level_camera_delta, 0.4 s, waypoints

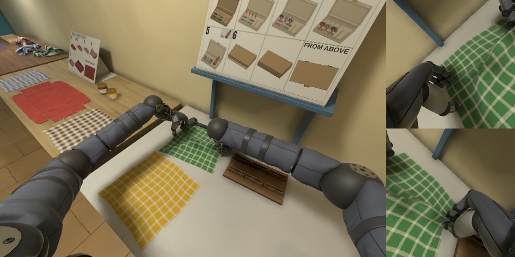R 113 530 467, -1 100 1, 49 0 87, 1, tips 16 34 125, 20 48 125, 3 53 125, -13 47 122, -28 49 109. L -59 539 569, 2 100 -3, -70 -1 -72, 42, tips 15 -18 125, 21 -75 125, 4 -75 125, -13 -76 122, -28 -78 109. Base. Head 18 42. Camera 567, 0 67 74, 100 0 0

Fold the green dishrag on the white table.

R500500500500500500499t503530487i499484493m501492496l500501500 L501509501500500500500t500500500i500500500l500501500 B500500500
